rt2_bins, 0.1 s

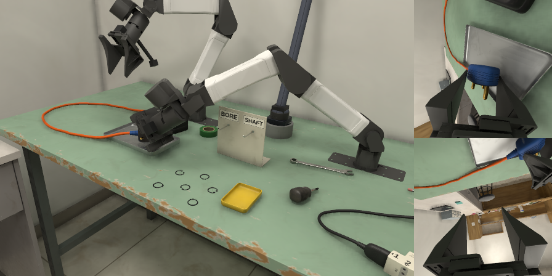R 300 -439 200, 76 1 -65, 1 100 3, 75. L 334 -281 45, 4 -81 -59, 0 59 -81, 63. Camera 1014 400 458, -75 -52 -41, -57 82 2

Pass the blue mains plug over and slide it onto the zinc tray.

0 128 128 128 128 128 128 0 128 128 128 128 128 128 42
